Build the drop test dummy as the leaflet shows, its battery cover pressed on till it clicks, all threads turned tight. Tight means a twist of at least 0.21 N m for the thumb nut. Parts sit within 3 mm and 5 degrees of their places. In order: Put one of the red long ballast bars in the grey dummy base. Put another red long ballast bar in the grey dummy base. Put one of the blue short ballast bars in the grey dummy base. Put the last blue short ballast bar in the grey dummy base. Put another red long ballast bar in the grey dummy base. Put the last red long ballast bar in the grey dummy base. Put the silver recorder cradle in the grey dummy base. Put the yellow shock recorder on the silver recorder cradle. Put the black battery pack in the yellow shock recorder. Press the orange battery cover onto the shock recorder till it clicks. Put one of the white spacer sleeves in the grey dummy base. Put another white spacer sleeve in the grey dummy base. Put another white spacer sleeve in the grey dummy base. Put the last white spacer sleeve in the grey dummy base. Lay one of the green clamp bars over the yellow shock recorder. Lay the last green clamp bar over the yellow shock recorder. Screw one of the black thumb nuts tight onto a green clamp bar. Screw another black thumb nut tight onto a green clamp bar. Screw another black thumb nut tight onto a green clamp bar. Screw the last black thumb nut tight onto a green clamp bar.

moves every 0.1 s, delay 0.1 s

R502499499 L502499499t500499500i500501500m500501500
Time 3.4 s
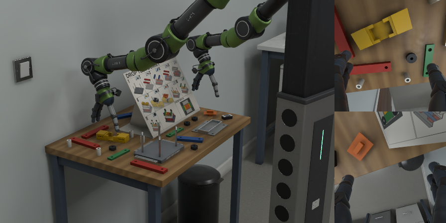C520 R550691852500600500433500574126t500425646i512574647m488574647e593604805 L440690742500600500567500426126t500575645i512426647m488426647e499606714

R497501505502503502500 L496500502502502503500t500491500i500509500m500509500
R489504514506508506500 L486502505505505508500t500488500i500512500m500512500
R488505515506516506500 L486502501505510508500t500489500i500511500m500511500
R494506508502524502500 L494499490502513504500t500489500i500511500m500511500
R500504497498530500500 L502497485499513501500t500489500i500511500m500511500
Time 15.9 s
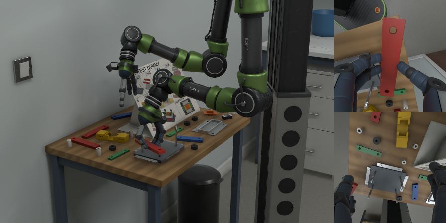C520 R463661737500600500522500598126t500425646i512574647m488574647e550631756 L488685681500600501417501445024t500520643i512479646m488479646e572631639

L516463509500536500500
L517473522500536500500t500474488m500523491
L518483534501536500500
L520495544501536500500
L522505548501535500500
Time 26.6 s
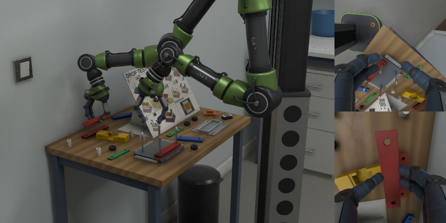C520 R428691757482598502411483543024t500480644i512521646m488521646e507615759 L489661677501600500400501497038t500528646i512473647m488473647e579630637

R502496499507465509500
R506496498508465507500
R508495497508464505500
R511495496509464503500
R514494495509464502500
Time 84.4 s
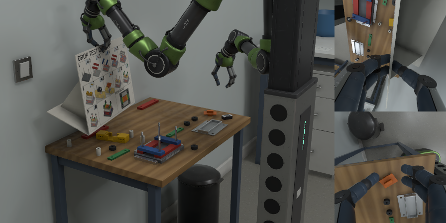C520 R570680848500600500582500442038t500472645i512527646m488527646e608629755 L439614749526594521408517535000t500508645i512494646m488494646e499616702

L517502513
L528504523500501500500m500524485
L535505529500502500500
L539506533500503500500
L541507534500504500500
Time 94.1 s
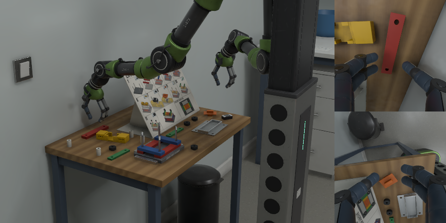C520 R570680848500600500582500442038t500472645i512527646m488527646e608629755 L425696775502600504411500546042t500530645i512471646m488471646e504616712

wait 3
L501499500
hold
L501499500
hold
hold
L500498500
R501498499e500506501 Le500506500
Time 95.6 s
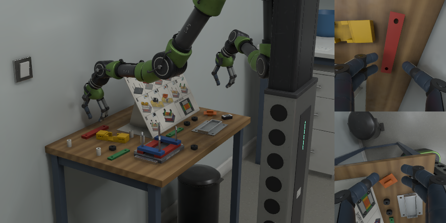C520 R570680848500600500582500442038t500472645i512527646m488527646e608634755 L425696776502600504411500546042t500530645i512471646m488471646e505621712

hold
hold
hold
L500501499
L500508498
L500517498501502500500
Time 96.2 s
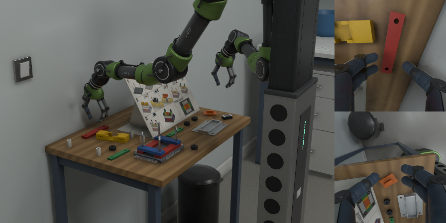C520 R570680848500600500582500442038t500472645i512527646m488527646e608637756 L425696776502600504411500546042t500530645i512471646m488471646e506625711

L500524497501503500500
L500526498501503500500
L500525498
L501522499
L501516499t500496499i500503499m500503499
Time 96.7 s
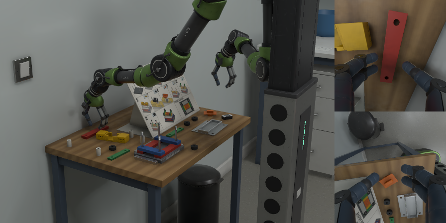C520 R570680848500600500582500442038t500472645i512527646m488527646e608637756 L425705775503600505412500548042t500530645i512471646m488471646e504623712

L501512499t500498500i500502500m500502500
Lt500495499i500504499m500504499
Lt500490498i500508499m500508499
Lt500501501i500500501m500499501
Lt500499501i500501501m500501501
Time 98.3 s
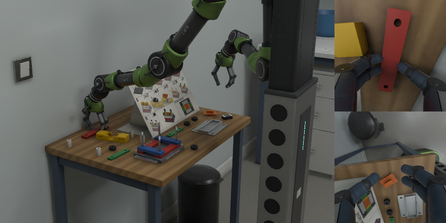C520 R570680848500600500582500442038t500472645i512527646m488527646e608637756 L425710775503600505412500548024t500520643i512480646m488479646e501621714

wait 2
L500490499
L501479498500499500500
L503461490501498500500
L508448481
L519444468500497499500
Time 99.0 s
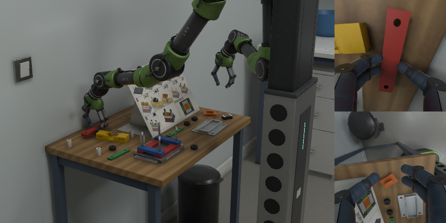C520 R570680848500600500582500442038t500472645i512527646m488527646e608637756 L425705775503600505412500548024t500520643i512480646m488479646e504623712

L528447461500497499500
L537456456
L543465455500498500500
L549473456
L553478457
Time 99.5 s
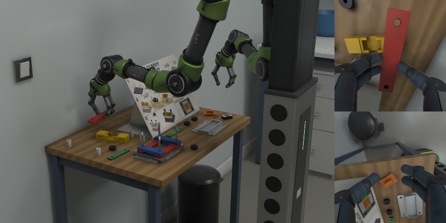C520 R570680848500600500582500442038t500472645i512527646m488527646e608637756 L436686760503600506410500544024t500520643i512480646m488479646e520634698

L556482459
L559485460
L560488462499501499500
L562491463499502499500
L562493465499503500500
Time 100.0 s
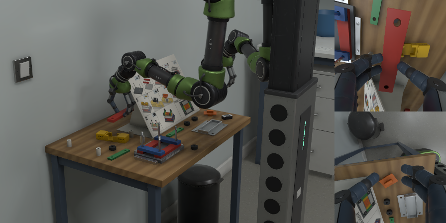C520 R570680848500600500582500442038t500472645i512527646m488527646e608637756 L459679743502600506410500544024t500520643i512480646m488479646e542639682

L563495466499504500500
L563497467500504500500
L563499467500505499500
L563503467500505499500
L560507467500505498500
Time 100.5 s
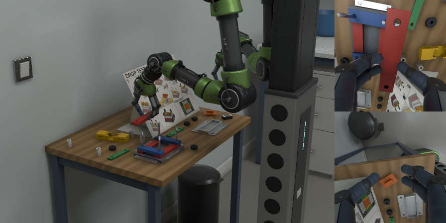C520 R570680848500600500582500442038t500472645i512527646m488527646e608637756 L484677729502600505413500548024t500520643i512480646m488479646e565636663

L550510470500504498500
L538511476
L522508485
hold
L503501498
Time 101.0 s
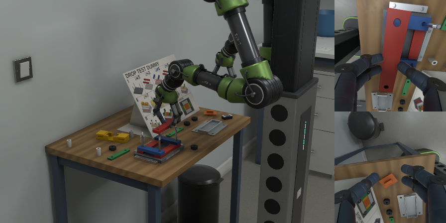C520 R570680848500600500582500442038t500472645i512527646m488527646e608637756 L504681718504600505415501553024t500520643i512480646m488479646e580626648

hold
hold
hold
hold
L500502500498498500500
L499505500497496500500
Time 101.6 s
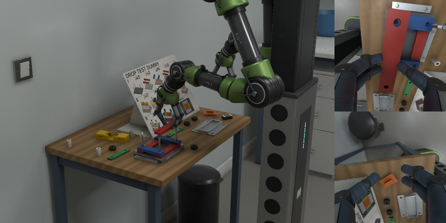C520 R570680848500600500582500442038t500472645i512527646m488527646e608637756 L505682717505600505415501553024t500520643i512480646m488479646e581626647

L498506500
L499505500
L500504500
L501503500
L501504499
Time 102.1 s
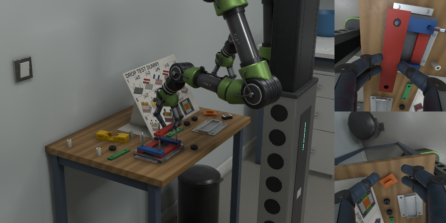C520 R570680848500600500582500442038t500472645i512527646m488527646e608637756 L504684717505600503413503550024t500520643i512480646m488479646e578627647

L500505499
L500512499
L500518500
L501523500
L501524500
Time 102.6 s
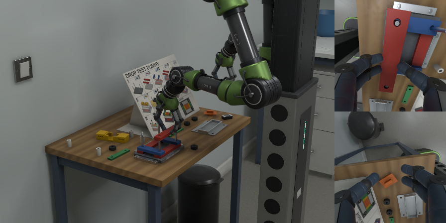C520 R570680848500600500582500442038t500472645i512527646m488527646e608637756 L504688717505600503413503550024t500520643i512480646m488479646e578627647

L501525500
L500524500
L500519499t500475489i500525490
L500512499t500481493i500519493m500518494
Lt500493498i500507498m500506498
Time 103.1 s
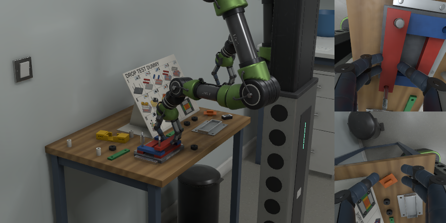C520 R570680848500600500582500442038t500472645i512527646m488527646e608637756 L504699718505600503413503550024t500520643i512480646m488479646e577628648

L501501500t500501500i500499500m500499500
L501499500t500502500i500498500m500498500
Lt500502500i500497500m500497500
hold
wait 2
L501490499
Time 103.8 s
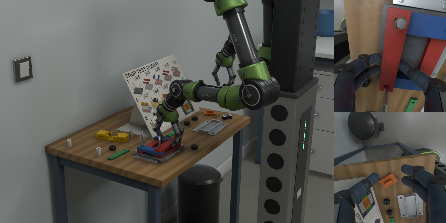C520 R570680848500600500582500442038t500472645i512527646m488527646e608637756 L504700718505600503413503550031t500524644i512477646m488475646e577628648

L500480499
L500466500
L500457501t500502500i500498500m500499500
L498447509501500498500t500503501i500497500
L495440518502501495500t500500502i500501501m500502501
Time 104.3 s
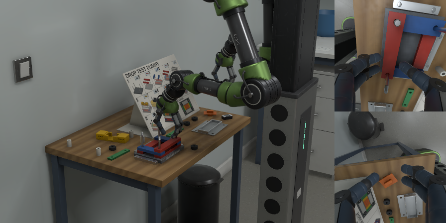C520 R570680848500600500582500442038t500472645i512527646m488527646e608637756 L504689718505600503413503550033t500525644i512476646m488475646e578627647

L492438530503502493500t500496500i500505499m500504500
L491440539503504491500t500499500i500502500m500502500
L491447548503505491500t500493498i500506498m500506498
L490454555503506491500t500501501i500499501m500500501
L490462561503506492500m500499501
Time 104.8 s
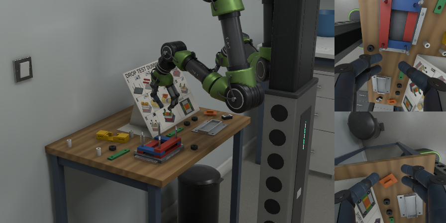C520 R570680848500600500582500442038t500472645i512527646m488527646e608637756 L501665732515599507416509553025t500521644i512479646m488479646e566634657

L489469565504506493500m500498501
L488476568503505494500i500499500
L487480569503504494500
L485484570503503495500
L483485569503502496500
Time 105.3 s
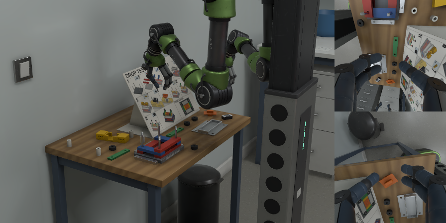C520 R570680848500600500582500442038t500472645i512527646m488527646e608637756 L496654760525597509421515560030t500524646i512477647m488477647e544639681

L480484569503502496500
L480481567502501496500
L480474564502499495500
L482468561503497492500
L486465561503493486500
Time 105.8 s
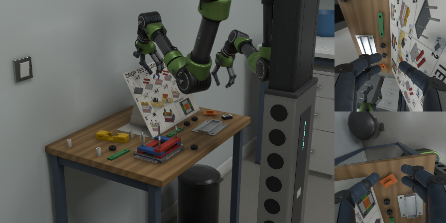C520 R570680848500600500582500442038t500472645i512527646m488527646e608637756 L488646788531594511423519561030t500524646i512477647m488477647e527634706

L488468561503489479500
L485481562502487475500
L480496561501486474500
L478507553500488478500
L480511540500490484500
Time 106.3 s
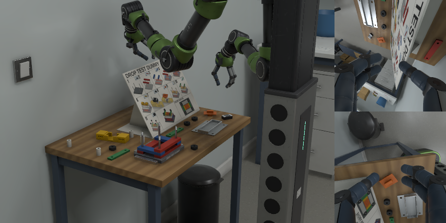C520 R570680848500600500582500442038t500472645i512527646m488527646e608637756 L482637815556580519424541550030t500524646i512477647m488477647e512619727

L487509523500494491500
L494505510
hold
hold
hold
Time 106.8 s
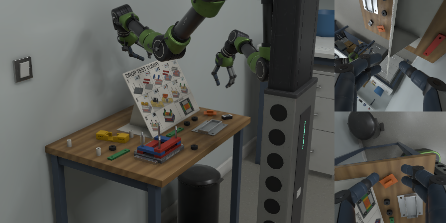C520 R570680848500600500582500442038t500472645i512527646m488527646e608637755 L478640823564574523426550545030t500524646i512477647m488477647e505610734

hold
hold
hold
L501500497
hold
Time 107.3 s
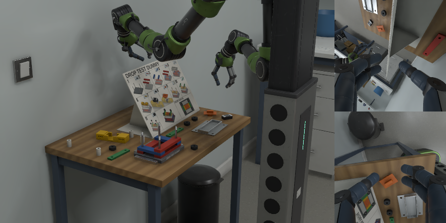C520 R570680848500600500582500442038t500472645i512527646m488527646e608637756 L478640823563574523426550545030t500524646i512477647m488477647e505610734

hold
hold
hold
L506508496t500497499i500502499m500502499
L511517493t500492497i500506498m500506498
L514523491t500497499i500502499m500502499
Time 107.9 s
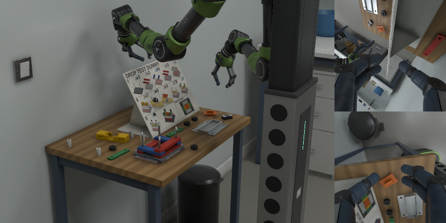C520 R570680848500600500582500442038t500472645i512527646m488527646e608637756 L478641823563574523426550545029t500523646i512477646m488478647e505611734

L514523491t500493498i500506499m500506499
L511519493t500502501i500499501m500499501
L508514494t500497500i500502500m500502500
L505508496t500501502i500500501m500500501
Lt500498501i500503501m500503501
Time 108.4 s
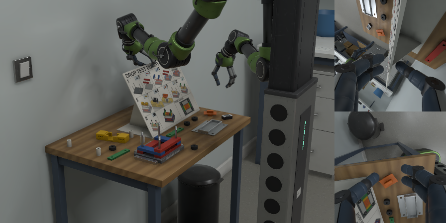C520 R570680848500600500582500442038t500472645i512527646m488527646e608637756 L483650820563574523426550545020t500518644i512482646m488482646e510616730

L501502498t500498501i500503501m500503501
Lt500496500i500504500m500504500
Lt500496500i500505500m500505500
L501499499t500495500i500505500m500505500
Lt500496500i500505500m500505500
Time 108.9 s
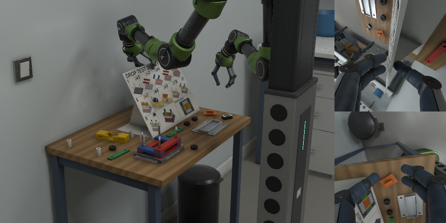C520 R570680848500600500582500442038t500472645i512527646m488527646e608637756 L483651820563574523426550545011t500514645i512486646m488486647e510617729

Lt500496500i500505500m500505500
Lt500496500i500505500m500505500
Lt500496500i500505500m500505500
Lt500496498i500504498m500504498
Lt500485492i500512494m500513494
L501499499t500475484i500520489m500520489
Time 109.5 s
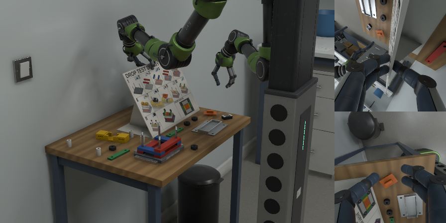C520 R570680848500600500582500442038t500472645i512527646m488527646e608637756 L483651820563574523426550545000t500509645i512492647m488492647e510617729

Lt500472481i500522487m500522487
Lt500473482m500523487
L500498498t500474483i500522488
hold
L503497496501500502500
L508494494502500504500
L515490490504500507500
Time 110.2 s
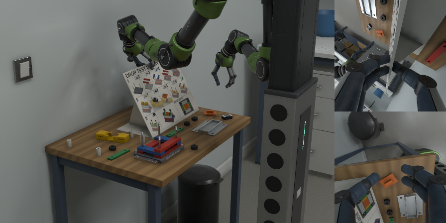C520 R570680848500600500582500442038t500472645i512527646m488527646e608637756 L484651820563574523426549545000t500507644i512493646m488493646e510617729

L522487486506500509500
L528484481507500511500
L533483478508500513500
L535484477508500514500
L536486477509500514500
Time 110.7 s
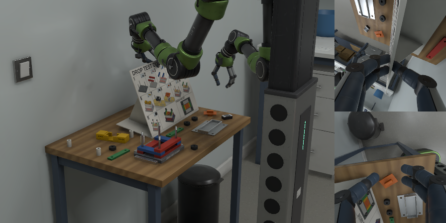C520 R570680848500600499582500442038t500472645i512527646m488527646e608637756 L492646815553580529420535548000t500507644i512493646m488493646e519626721

L533488479508501513500
L530491481507501511500
L522490485505501508500
L513486490
L505479495
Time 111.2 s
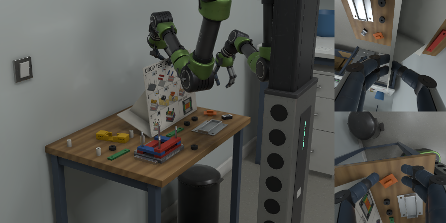C520 R570680848500600500582500442038t500472645i512527646m488527646e608637756 L505642807538584538416515552000t500507644i512493646m488493646e531634708

L502471498
L501466499
L501464498500499500500
L494469492500498500500
L481478482500496500500
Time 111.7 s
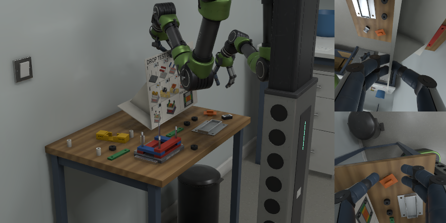C520 R570680848500600500582500442038t500472645i512527646m488527646e608637756 L506631806537585539415513552000t500507644i512493646m488493646e530632712

R501499498 L469488473500495500500
L461494467500495500500
L459497465
L459498465500498500500
L461498464
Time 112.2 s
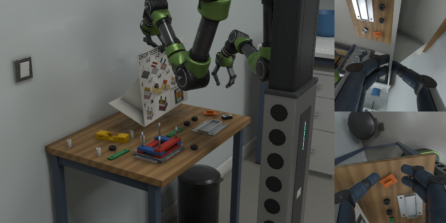C520 R570680848500600500582500442038t500472645i512527646m488527646e608637756 L494625797535584541413514547000t500507644i512493646m488493646e526632710

L463497463500499501500
L464496462
L465495461
L465494459
L467494458
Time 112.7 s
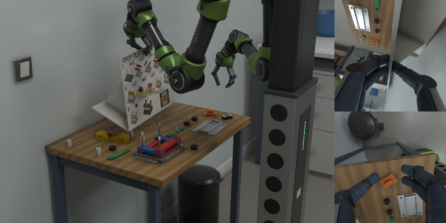C520 R570680848500600500582500442038t500472645i512527646m488527646e608637756 L478625782534585541412513546000t500507644i512493646m488493646e520632704

L468493457
L470493457500500500500
L472492456
L473491455500499500500
L475491454
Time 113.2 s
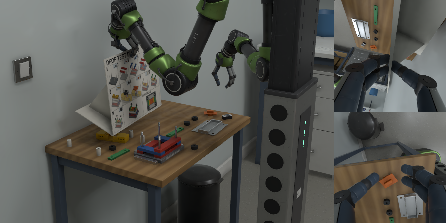C520 R570680848500600500582500442038t500472645i512527646m488527646e608637756 L465622765534584541412513545000t500507644i512493646m488493646e514632699

L476490454
L478490453500498500500
L479490452500497500500
L481490451500495500500
L482490451500494501500
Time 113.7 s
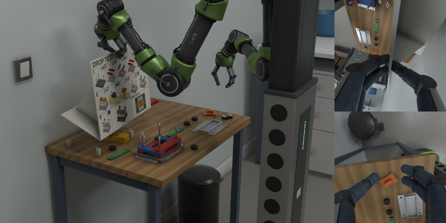C520 R570680848500600500582500442038t500472645i512527646m488527646e608637756 L454619746533584542411513543000t500507644i512493646m488493646e509631693

L483490451500492501500
L483490451500490500500
L483491456499489500500t500475484i500523487
L485492464499489500500
L489494475499492500500
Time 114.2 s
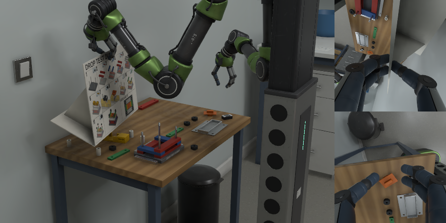C520 R570680848500600500582500442038t500472645i512527646m488527646e608637756 L446615726528584546406513532000t500507644i512493646m488493646e505630685

L494496487500495500500
L498498495
hold
hold
hold
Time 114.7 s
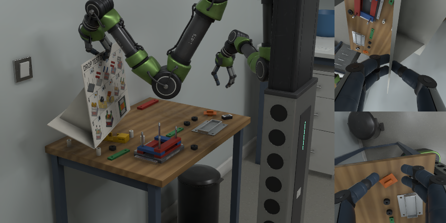C520 R570680848500600500582500442038t500472645i512527646m488527646e608637756 L443614719524584548404513525000t500507644i512493646m488494646e503629683

hold
L502498500
hold
hold
L502499501
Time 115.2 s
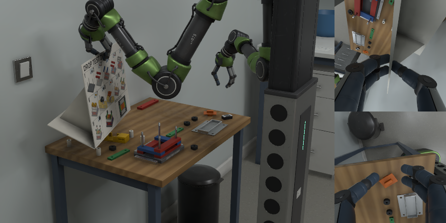C520 R570680848500600500582500442038t500472645i512527646m488527646e608637756 L443614719524584548404513525000t500507644i512493646m488493646e503629683

L502499502 B500500502
L502499504500501501500 B500500504
L502498506 B500500505
L502498508500502500500 B500500507
L502498511500502500500 B500500509
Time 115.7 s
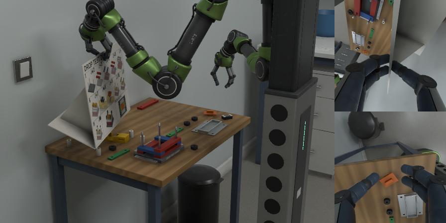C520 R569680847500600500582500443038t500472645i512527646m488527646e607637756 L443614719524584548404513525000t500507644i512493646m488493646e504630683

L501499513500503500500 B500500511
L501499515500503501500 B500500513
L502499517500503501500 B500500515
L502498519500504500500 B500500516
L502498521500504500500 B500500517
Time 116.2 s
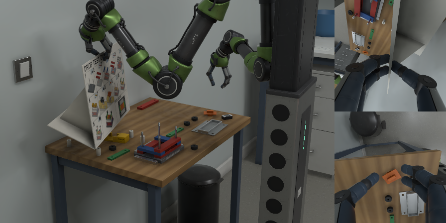C520 R563680846500600500585500447038t500472645i512527646m488527646e606637756 L443615719524585548404513525000t500507644i512493646m488493646e505629682

L502498523501505500500 B500500518
L502499525501505500500 B501500520
L502499526501505500500 B501500521
L502499527500505501500 B500499522
L502498529500505501500 B500499523
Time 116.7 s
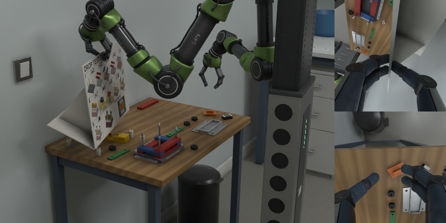C520 R554680844500600500588500453038t500472645i512527646m488527646e603637757 L443615719524584548404513525000t500507644i512493646m488493646e505628680

L504497530500506501500 B500500524
L503498531500506500500 B500500525
L502499530500506500500 B500500525
L502499531501506500500 B500500525
L502498532501506500500 B500500525
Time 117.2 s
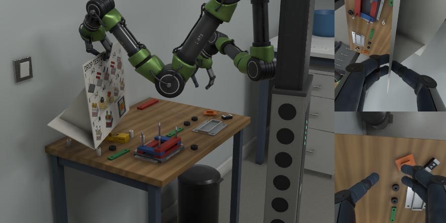C520 R543680841500600500592500460038t500472645i512527646m488527646e599637758 L443614718524585548404513524000t500507644i512493646m488493646e507627678

L503498532501506501500 B500500525
L503498532500506501500 B501500525
L503499532500506501500 B501500525
L502499531500506500500 B500500525
L502499530500506500500 B500500524
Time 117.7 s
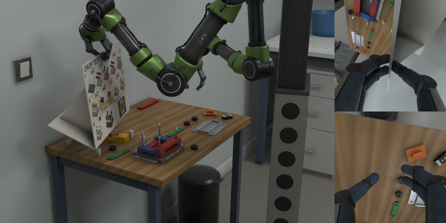C520 R532680836500600500595500469038t500472645i512527646m488527646e595637759 L443614718523584548404513524000t500507644i512493646m488493646e508625676

L503498529500506500500t500475486m500523487 B500500523
L503498528500506500500 B500499522
L502498527501505500500 B500500522
L502498526501505501500 B500500521
L502498524501505501500 B500500519
